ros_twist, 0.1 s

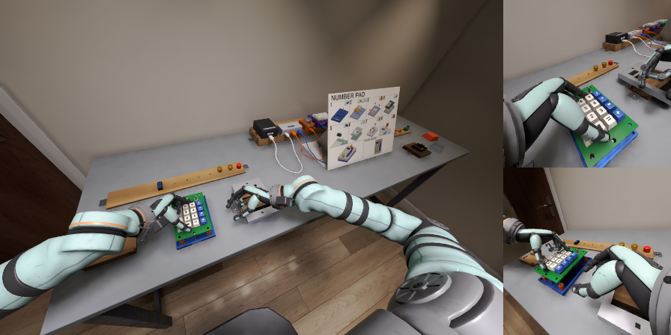R 405 -118 72, -14 81 -57, 99 17 0, 18, tips 13 18 105, 13 61 106, 5 37 62. L 447 -4 60, -11 -57 -81, -98 19 0, 52, tips 13 6 104, 13 -80 106, 6 -37 53. Base. Camera 176 -37 489, 62 -33 -71, -40 -91 8

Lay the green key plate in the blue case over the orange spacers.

right_twist: {linear: {x: 0.000, y: 0.000, z: 0.000}, angular: {x: 0.00, y: 0.00, z: 0.00}}
right_gripper: {position: 0.018}
right_thumb: {thumb_x: 0.000, thumb_y: 0.000, thumb_z: 0.000}
right_index: {index_x: 0.000, index_y: 0.000, index_z: 0.000}
right_middle: {middle_x: 0.000, middle_y: 0.000, middle_z: 0.000}
left_twist: {linear: {x: 0.003, y: 0.002, z: -0.008}, angular: {x: -0.13, y: 0.02, z: 0.00}}
left_gripper: {position: 0.036}
left_thumb: {thumb_x: 0.000, thumb_y: 0.000, thumb_z: 0.000}
left_index: {index_x: 0.000, index_y: 0.000, index_z: 0.000}
left_middle: {middle_x: 0.000, middle_y: 0.000, middle_z: 0.000}
cmd_vel: {linear: {x: 0.000, y: 0.000}, angular: {z: 0.00}}
